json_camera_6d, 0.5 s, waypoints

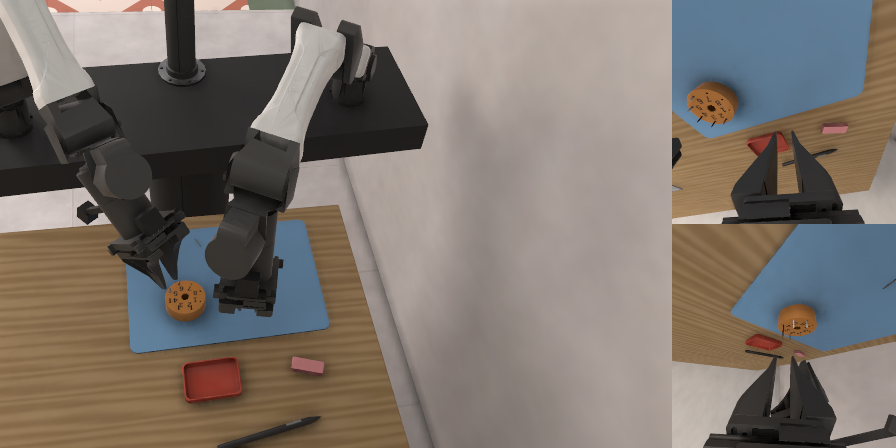R -244 77 997, 48 80 36, 62 -60 51, 18. L -127 115 1009, -13 84 53, 99 10 9, 20. Camera 1732, 14 -63 -77
{"right": {"position": [-0.244, 0.077, 0.997], "rotation": [-0.620, 0.019, 0.785, 0.622, -0.597, 0.506], "gripper": 0.018}, "left": {"position": [-0.127, 0.115, 1.009], "rotation": [-0.019, -0.533, 0.846, 0.991, 0.103, 0.086], "gripper": 0.020}}

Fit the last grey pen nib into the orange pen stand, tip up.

{"right": {"position": [-0.275, 0.071, 0.965], "rotation": [-0.594, 0.175, 0.785, 0.307, -0.853, 0.422], "gripper": 0.018}, "left": {"position": [-0.198, 0.032, 1.079], "rotation": [-0.411, -0.687, 0.599, 0.901, -0.206, 0.382], "gripper": 0.020}}
